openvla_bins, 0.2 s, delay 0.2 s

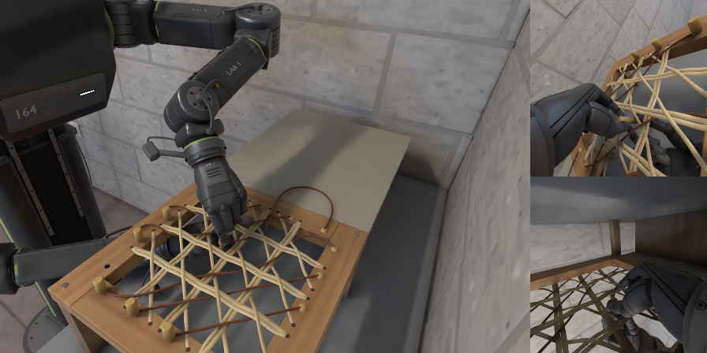R -73 115 519, 49 -18 -85, 86 -3 50, 7, tips 13 25 104, 13 54 105, 5 37 62, -8 34 55, -18 32 50. L -66 91 499, 14 87 48, -37 -40 83, 2, tips 13 -29 104, 13 -49 105, 6 -38 53, -9 -36 47, -18 -35 43. Base. Camera 1261, 3 -83 -56

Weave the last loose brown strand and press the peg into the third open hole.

128 128 128 128 128 128 2 128 129 128 128 127 128 128 128 128 128 128 128 128 128 128 128 128 128 128 128 128 1 128 128 128 128 128 128 128 128 128 128 128 128 128 128 128 128 128 128
